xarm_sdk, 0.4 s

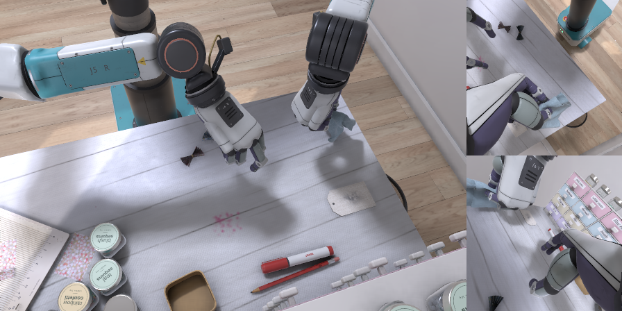R 527 132 832, 6 3 -100, 84 53 7, 64, tips 15 8 122, 24 87 123, 6 87 123, -8 31 78, -18 32 70. L 488 328 837, -2 71 -71, -1 71 71, 0, tips 16 -39 120, 23 -54 121, 7 -53 121, -8 -29 64, -17 -31 57. Camera 823 -4 1405, -45 18 -88, 30 95 5
right.set_servo_cartesian([526.9, 131.7, 832.3, 176.2, 0.3, 122.3])
right.set_gripper_position(585)
right.move_thumb(15.2, 7.9, 121.8)
right.move_index(23.6, 87.0, 123.0)
right.move_middle(6.5, 86.9, 122.7)
right.move_ring(-8.5, 31.3, 78.4)
right.move_little(-18.1, 32.2, 70.2)
left.set_servo_cartesian([488.2, 328.2, 836.9, 135.1, -0.3, -178.7])
left.set_gripper_position(0)
left.move_thumb(15.8, -39.3, 120.3)
left.move_index(23.3, -53.8, 120.8)
left.move_middle(6.6, -53.5, 121.2)
left.move_ring(-7.7, -29.1, 64.3)
left.move_little(-17.2, -31.0, 56.8)

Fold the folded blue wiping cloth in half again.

right.set_servo_cartesian([539.4, 62.6, 832.3, 177.2, 0.1, 125.5])
right.set_gripper_position(587)
right.move_thumb(15.1, 8.5, 121.7)
right.move_index(23.5, 87.1, 122.2)
right.move_middle(6.4, 86.7, 122.8)
right.move_ring(-8.5, 31.3, 78.3)
right.move_little(-17.5, 32.3, 70.4)
left.set_servo_cartesian([496.2, 289.2, 810.9, 134.8, 0.8, -180.2])
left.move_thumb(16.8, -53.3, 114.3)
left.move_index(22.2, -46.8, 118.2)
left.move_middle(6.0, -47.6, 118.4)
left.move_ring(-7.9, -29.3, 63.6)
left.move_little(-16.7, -31.0, 57.6)
